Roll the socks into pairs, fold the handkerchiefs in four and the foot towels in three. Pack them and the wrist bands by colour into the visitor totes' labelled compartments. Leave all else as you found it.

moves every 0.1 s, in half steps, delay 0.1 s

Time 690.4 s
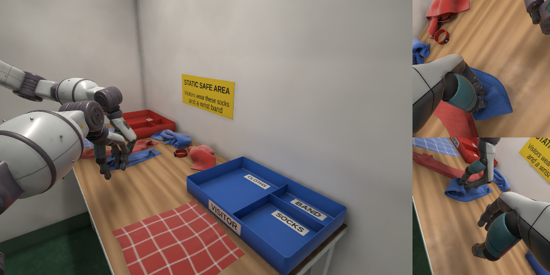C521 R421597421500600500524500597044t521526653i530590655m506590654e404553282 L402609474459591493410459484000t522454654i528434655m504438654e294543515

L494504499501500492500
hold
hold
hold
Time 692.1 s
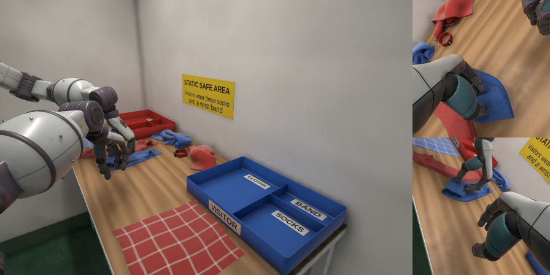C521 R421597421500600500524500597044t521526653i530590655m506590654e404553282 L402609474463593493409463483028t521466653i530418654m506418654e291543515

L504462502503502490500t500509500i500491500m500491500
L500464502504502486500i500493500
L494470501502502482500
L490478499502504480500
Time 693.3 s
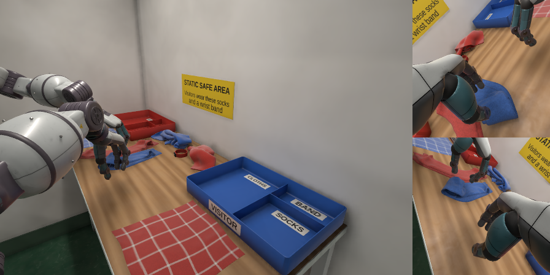C521 R421597421500600500524500597044t521526653i530590655m506590654e404553282 L398597474502600499400502491047t521476653i530408654m506408654e264541520

L480496500503504478500
L484494500501506476500
L484500500500506480500
L486500498502504482500
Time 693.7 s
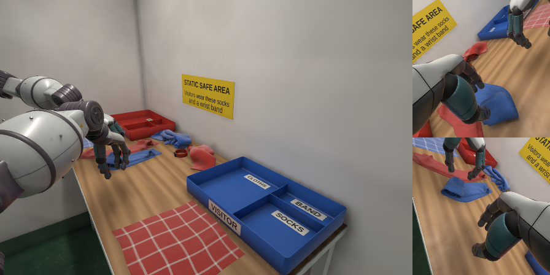C521 R421597421500600500524500597044t521526653i530590655m506590654e403553282 L395597473518598500402518495047t521476653i530408654m506408654e253541519

L490498499502502486500
L492500499501502490500
L496500500
hold
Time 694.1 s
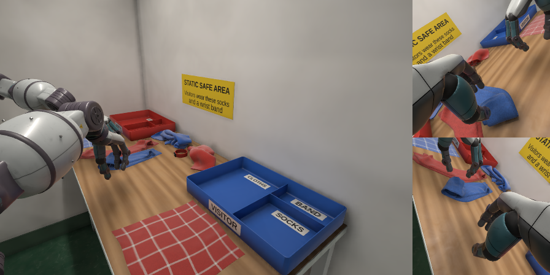C521 R421597421500600500524500597044t521526653i530590655m506590654e404553282 L393596473527596501404527497047t521476653i530408654m506408654e248541518

hold
hold
L494508497498502500500t500498500i500503500m500503500
L491518495498504498500t501495500i500502500m500501500
L487528492500506498500t500498500i500500501
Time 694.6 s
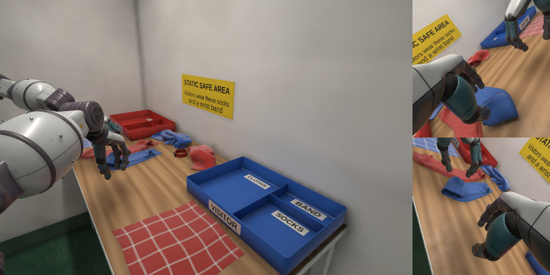C521 R421597421500600500524500597044t521526653i530590655m506590654e404553282 L392597473527596500404527498045t521475653i530410654m506410654e247541518

L487534492500506500500t500498500i500501500m499500500
L489536493500506500500t500501500i500501500m500501500
L491538493500506500500
L493540495
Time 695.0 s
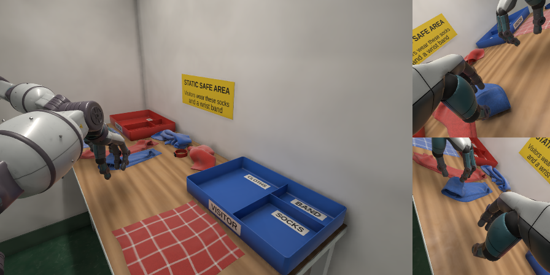C521 R421597421500600500524500597044t521526653i530590655m506590654e404553282 L390604471528596499404528502042t521473653i530410655m506410654e245543517

L496540498
L498532498
L500520500
L500510500
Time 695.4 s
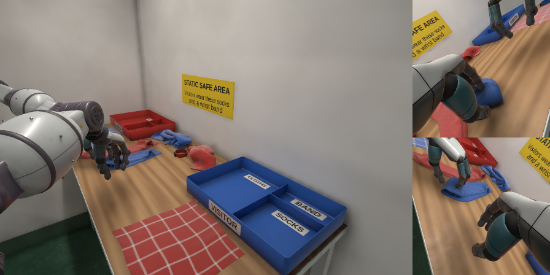C521 R421597421500600500524500597044t521526653i530590655m506590654e404553282 L389611471528596499404528503042t521473653i530411655m506410654e244545515

hold
hold
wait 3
L502502500
hold
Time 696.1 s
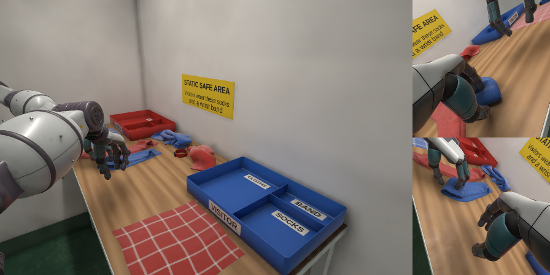C521 R421597421500600500524500597044t521526653i530590655m506590654e404553282 L389612471528596499404528503042t521473653i530411655m506410654e244546514

L502504500
hold
L500504500
L500504500
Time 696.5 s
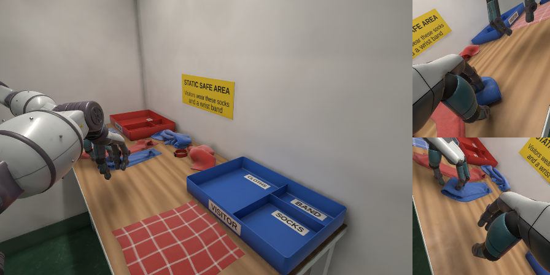C521 R421597421500600500524500597044t521526653i530590655m506590654e404553282 L389613471528596499404528503042t521473653i530411655m506410654e245546514

hold
Lt500501500
L502504500
hold
Li500501500
Lt500497500i500504500m500503500
L502504500t500496500i500505500m500504500
L504504500i500505500m500504500
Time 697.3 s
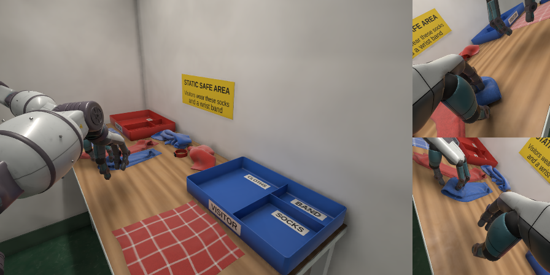C521 R421597421500600500524500597044t521526653i530590655m506590654e403553282 L389613471527596499404527503039t521472653i530413655m506412654e245546514

L504504500498502498500t500497500i500505500m500504500
L504504500t500497500i500505500m500504500
L504504500500500500500t500497500i500505500m500504500
Lt500497500i500505500m500504500
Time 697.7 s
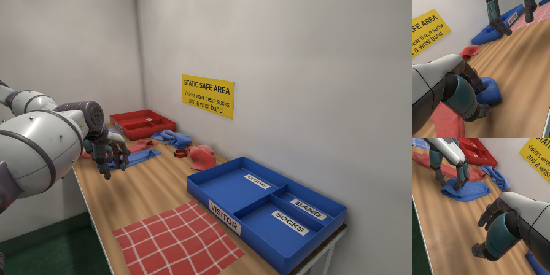C521 R421597421500600500524500597044t521526653i530590655m506590654e404553282 L390613471528596498404528503029t521468653i530419655m506417654e245546514

Lt500497501i500505500m500504501
L504502500t500497501i500506500m500504501
L504504500t500496500i500506500m500505500
L504504500t500494500i500506500m500506500
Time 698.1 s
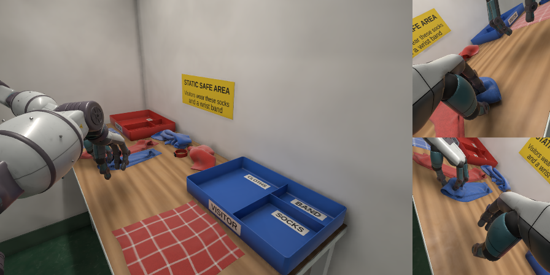C521 R421597421500600500524500597044t521526653i530590655m506590654e404553282 L391613471527596499404528503020t522464654i530426655m506422655e246546514

L502504500t500494500i500506500m500506500
L504504500t500495500i500507500m500505500
Lt500494499i500507499m500506499
L504504500t500493500i500509499m500506500
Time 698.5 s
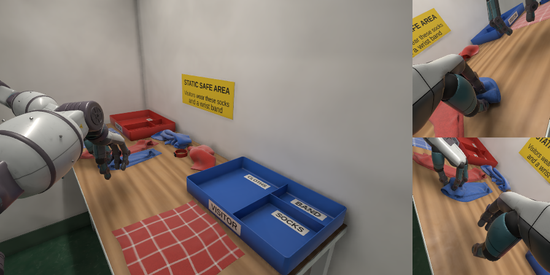C521 R421597421500600500524500597044t521526653i530590655m506590654e404553282 L391614471528596499404528503009t522460654i530431656m506429655e246547514

Lt500497500i500506499m500506500
Lt500498499i500504499m500506500
Lm500507499
Lt501486497i500510497m500504498
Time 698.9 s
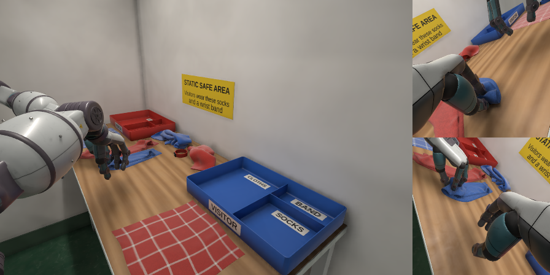C521 R421597421500600500524500597044t521526653i530590655m506590654e403553282 L392613471528596499404528503006t521461654i530435656m506434656e247547514

Lt502473492i499515494m500507495
Lt504462486i498522490m501510493
Lt504462485i498525489
hold
R502496502502500500500 L502500500i497525489
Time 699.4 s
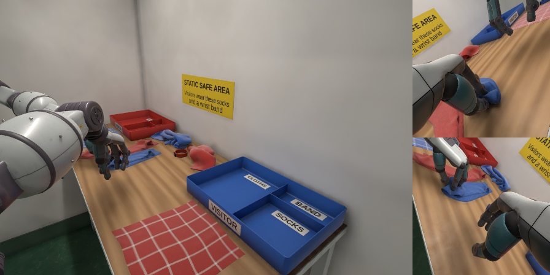C521 R421597421500600500524500597044t521526653i530590655m506590654e403553282 L392614471528596499404528503003t522458654i531435656m506435654e247547514

L504496500500498504500
L508490501501498508500m500510495
L512486503501496512500
L514480504500494516500
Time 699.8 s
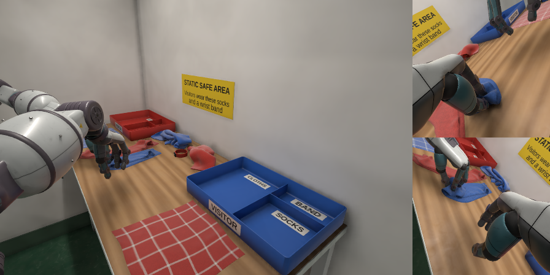C521 R421597421500600501524499597044t521526653i530590655m506590654e404553282 L393612471523597499403523502003t521459654i530435656m506436654e250546515

L514478502500494520500t504462485m501510495
L514476502500494520500
L514478502500492520500m501510495
L514480502500492518500i498525489
